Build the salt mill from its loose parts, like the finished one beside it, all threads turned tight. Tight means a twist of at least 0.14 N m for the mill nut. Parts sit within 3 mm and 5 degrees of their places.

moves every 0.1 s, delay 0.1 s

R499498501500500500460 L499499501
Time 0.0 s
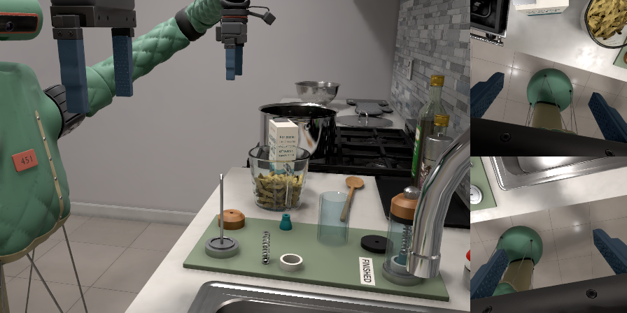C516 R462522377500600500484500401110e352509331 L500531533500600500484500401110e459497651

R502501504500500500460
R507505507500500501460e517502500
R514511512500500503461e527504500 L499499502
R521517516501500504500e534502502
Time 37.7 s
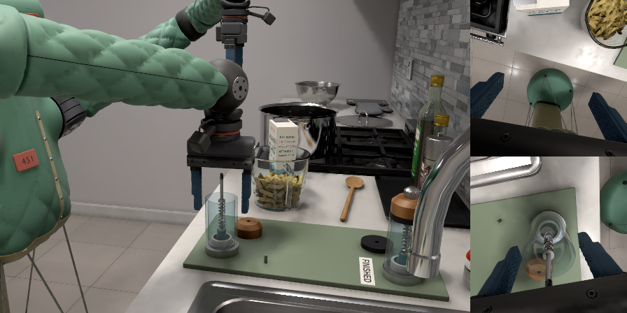C516 R495578433500600500401500516074e404503347 L500531533500600500484500401110e459497651

R499466500e499490505
R506457501500497500500e502486509
R514455502500492500500e509487512
R528468502500490500500e522492516
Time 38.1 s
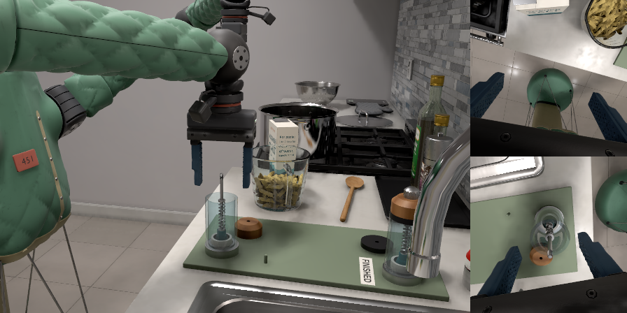C516 R496565433500600500401500514074e402498349 L500531533500600500484500401110e459497651

R542484503500490500500e534497521
R548501503500490500500e540503522
R549511503500490500500e542508523
R547517503500490499500e541511522
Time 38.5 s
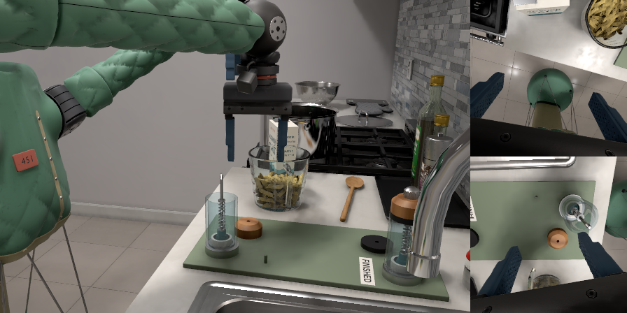C516 R512557434500600500400500499074e413496356 L500531533500600500484500401110e459497651

R544520503500490499500e540514521
R544522503500490499500e541517522
R544524502500490499500e540520523
R542526502500490499500e538521523
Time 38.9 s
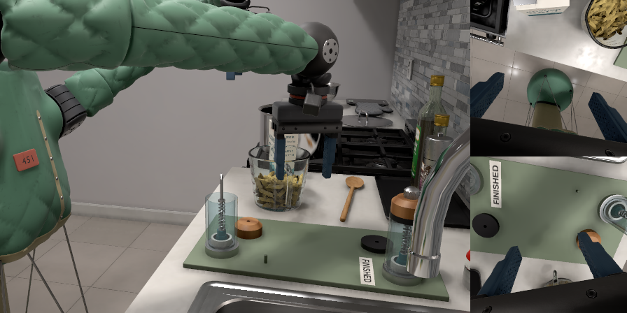C516 R533566435499600500401499483074e428501365 L500531533500600500484500401110e459496651

R541528502500490499500
R542529502500490499500
R540530502499490499500
R535528502499491499500
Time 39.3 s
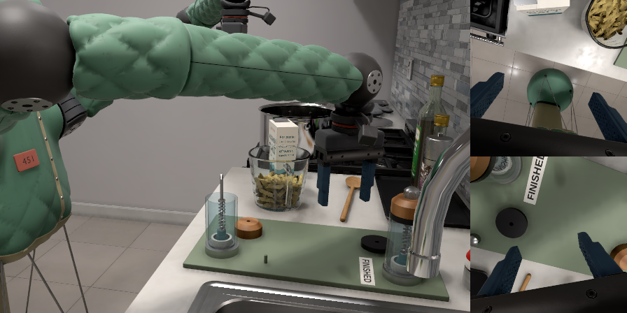C516 R550576436499600501405500470074e442509373 L500531533500600500484500401110e459497651

R529524501500492499500e528522523
R519517501500495499500
R511511500500497499500
R505506500500498499500
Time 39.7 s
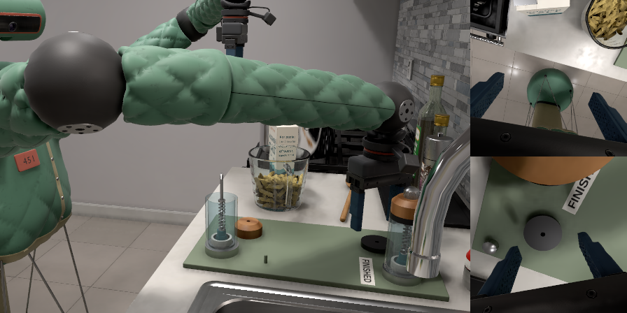C516 R565588437499600500409500458074e451516381 L500531533500600500484500401110e459496651

hold
hold
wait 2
R499499499
R498499498
